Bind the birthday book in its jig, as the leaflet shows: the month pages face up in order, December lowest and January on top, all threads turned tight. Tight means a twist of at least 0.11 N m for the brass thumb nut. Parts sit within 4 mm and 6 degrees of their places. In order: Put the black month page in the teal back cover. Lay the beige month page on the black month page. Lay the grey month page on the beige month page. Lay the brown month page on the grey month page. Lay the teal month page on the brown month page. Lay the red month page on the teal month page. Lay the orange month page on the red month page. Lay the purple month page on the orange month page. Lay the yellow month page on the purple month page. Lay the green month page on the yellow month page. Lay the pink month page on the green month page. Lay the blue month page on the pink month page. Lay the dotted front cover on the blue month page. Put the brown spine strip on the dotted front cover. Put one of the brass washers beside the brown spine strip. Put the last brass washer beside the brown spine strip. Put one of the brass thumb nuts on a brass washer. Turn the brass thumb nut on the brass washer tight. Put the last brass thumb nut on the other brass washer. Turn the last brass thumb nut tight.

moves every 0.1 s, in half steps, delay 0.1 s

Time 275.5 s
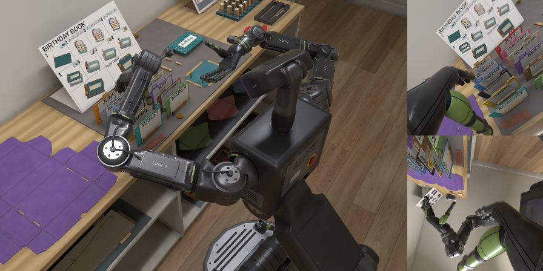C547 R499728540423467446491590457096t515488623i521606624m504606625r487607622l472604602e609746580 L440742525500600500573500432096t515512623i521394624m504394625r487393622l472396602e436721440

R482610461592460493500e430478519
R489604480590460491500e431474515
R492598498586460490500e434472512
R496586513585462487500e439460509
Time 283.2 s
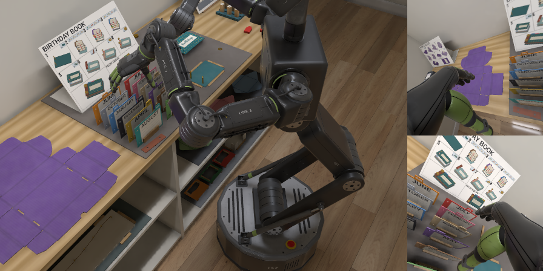C547 R457744580501600500423500564093t515492624i521600625m504601625r488602622l472601604e504693635 L444717505500600500600500497096t515512623i521394624m504394625r487393622l472396602e497698437

R488502478t500512500i500489500m500488500r500488500l501490504 L541510402
R486504477t500513500i500488500m500488500r500488500l500491503 L545512394
R486506477501498502500t500513500i500489500m500488500r500488500l500484502 L545514396
R485506479t500512500i500489500m500488500r500488500l500486501 L544512398e586516425
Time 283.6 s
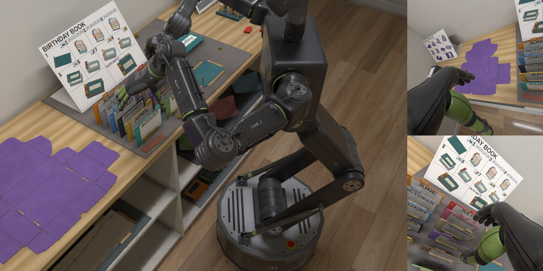C547 R454745575499600501422499563062t515508624i521585626m504586625r488586622l472589609e501693630 L453720484500600500600500497096t515512623i521394624m504394625r487393622l472396602e512703419

R483504478501498502500t500511500i500488500m500488500r500488500l500490500 L544512398
R485504479t500509500i500488500m500488500r500488500l500491499 L545510396
R485506479501500502500t500509500i500487500m500488500r500488500l500490500 L543512396
R485506479501498502500t500509500i500494500m500489500r500489500l500489500 L542512398
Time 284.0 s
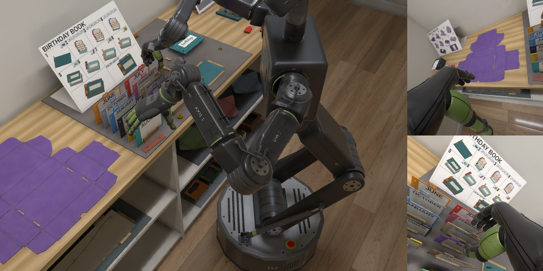C547 R450746571498600502422497562035t515521624i521570626m504571625r488572622l472573609e498694625 L462723461500600500600500497096t515512623i521394624m504394625r487393622l472396602e534707406

R485504479501498502500t500510500i500494500m500495500r500495500l500495500 L543512402
R485504479501498502500t500500499m500499500r500496500l500496500 L538510419
R485506481t501508498i500492498m500497499 L527506441
R485506481501500502500t500503500i500498500m500498500l500499500 L513502470500498500500
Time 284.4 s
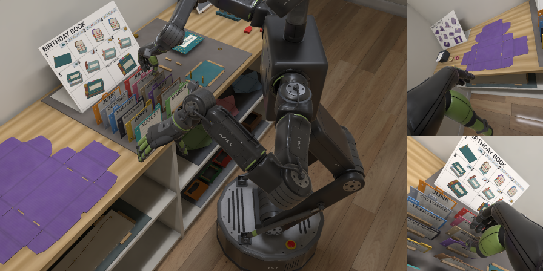C547 R447748565496600503421495561021t515528624i521563626m504565626r488564622l472565609e495694620 L471726441500600500600500497096t515512623i521394624m504394625r487393622l472396602e553709401

R485504481501498502500t500508499i500496499m500498499 L504498493
R485504481501498502500t501514496i500493498m500497499 L502498501500500500500
R485506479t500501500i500499500m500499500
R487506480501498502500t500496502i500504501m500500501
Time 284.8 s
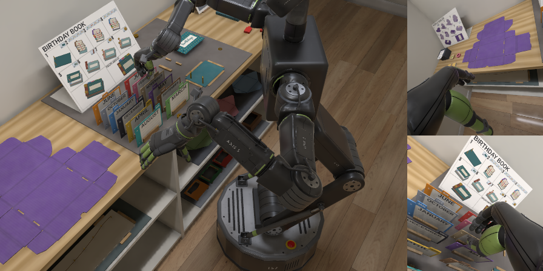C547 R443749561495600504421493560004t516539622i521556624m504561624r488563622l472564609e493695614 L471726439500600500600500497096t515512623i521394624m504394625r487393622l472396602e554709400

R487506480
R487508480501498502500
R487510482
R487512482t500499500
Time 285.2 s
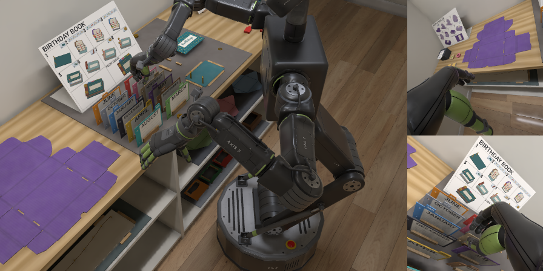C547 R439751556494600506420492559014t515532625i521562625m504562626r488563622l472564609e491696609 L471726439500600500600500497096t515512623i521394624m504394625r487393622l472396602e554709400

R488514484499500504500
R490516485501498504500
R491518487
R493522490
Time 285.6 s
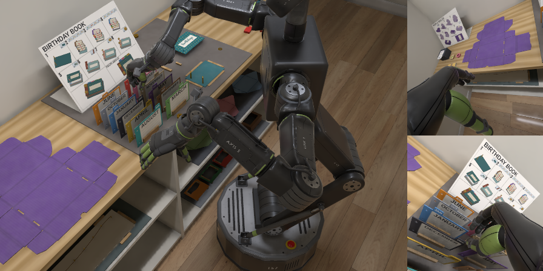C547 R436755552492600506420490559015t515532625i521562625m504562626r488563622l472564609e489699605 L471726439500600500600500497096t515512623i521394624m504394625r487393622l472396602e554709400

R495524494
R497520495
R499514496
hold
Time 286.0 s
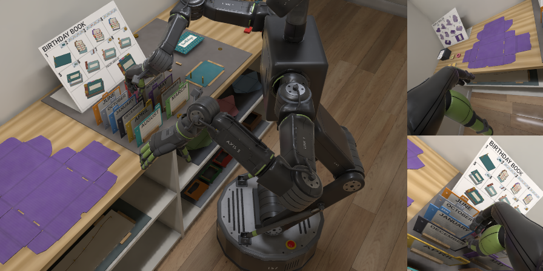C547 R435760550492600506419490558015t515532625i521562625m504562626r488563622l472564609e489701602 L471726439500600500600500497096t515512623i521394624m504394625r487393622l472396602e554709400

hold
R501498502
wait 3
L503496503
R503498505 L505494506
hold
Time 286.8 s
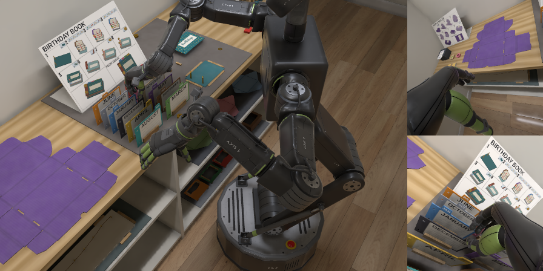C547 R435761550492599506420490558015t515532625i521562625m504562626r488563622l472564609e489701603 L471726439500600500600500497096t515512623i521394624m504394625r487393622l472396602e554709400

hold
hold
R504516501
R504534499
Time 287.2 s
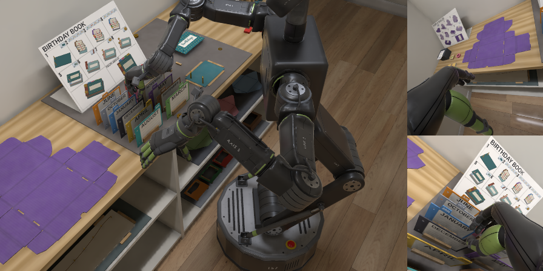C547 R435761550492599506420490559015t515532625i521562625m504562626r488563622l472564609e489702603 L472726439500600500600500497096t515512623i521394624m504394625r487393622l472396602e554709400

R504544499
R504542501
R504542501
R502540501
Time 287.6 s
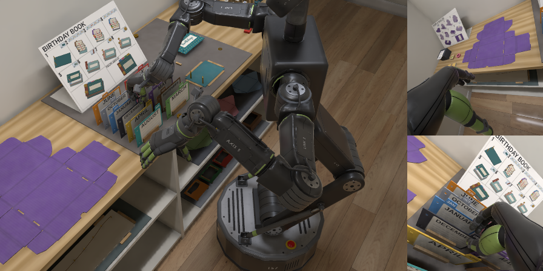C547 R435771550492600506420490559015t515532625i521562625m504562626r488563622l472564609e488707602 L472726439500600500600500497096t515512623i521394624m504394625r487393622l472396602e554709400

R501524502
hold
hold
R504498501
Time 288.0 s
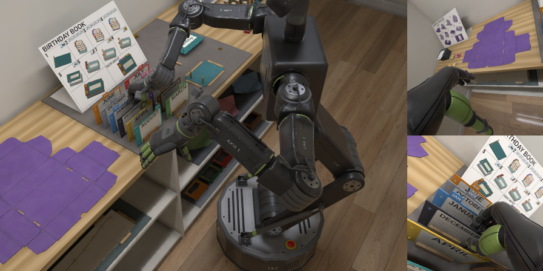C547 R435775550492599506420490559015t515532625i521562625m504562626r488563622l472564609e488709601 L472726439500600500600500497096t515512623i521394624m504394625r487393622l472396602e554709400

Rt500506500i500495500m500495500r500495500l500494500
hold
Rt500506500i500494500m500494500r500494500l500494500
Rt500506500i500494500m500494500r500494500l501494500
Rt500506500i500494500m500494500r500494500l500494500
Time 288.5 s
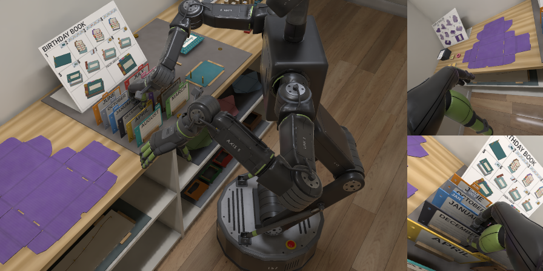C547 R435775550492599506420490559004t515537625i521557626m504557626r487557622l472558609e488709601 L472726439500600500600500497096t515512623i521394624m504394625r487393622l472396602e554709400

Rt500503499i500497499m500498499r500499499l500494500
Rt501509496i499495497m500497497r500497499
Rt502522489i499489494m500494495r501495498
R504494501t504532483i499482492m501490495r501495498
